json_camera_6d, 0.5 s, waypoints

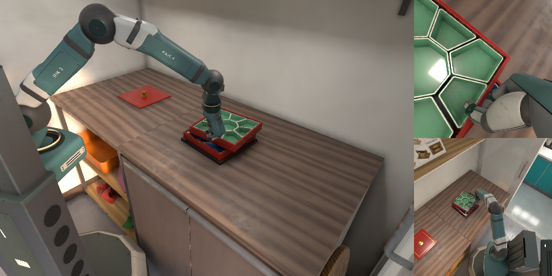R 0 -7 1010, -44 43 79, 57 81 -12, 0, tips 42 53 116, 21 47 121, 5 40 64. Base. Camera 640, 1 -83 -56
{"arm": {"position": [0.000, -0.007, 1.010], "rotation": [0.694, -0.395, 0.602, 0.569, 0.813, -0.122], "gripper": 0.000, "thumb": [0.042, 0.053, 0.116], "index": [0.021, 0.047, 0.121], "middle": [0.005, 0.040, 0.064]}, "base": [0.000, 0.000, 0.000]}

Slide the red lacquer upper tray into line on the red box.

{"arm": {"position": [0.001, -0.008, 1.013], "rotation": [0.695, -0.390, 0.604, 0.564, 0.817, -0.122], "gripper": 0.000, "thumb": [0.031, 0.060, 0.114], "index": [0.021, 0.047, 0.120], "middle": [0.006, 0.040, 0.064]}, "base": [0.000, 0.000, 0.000]}
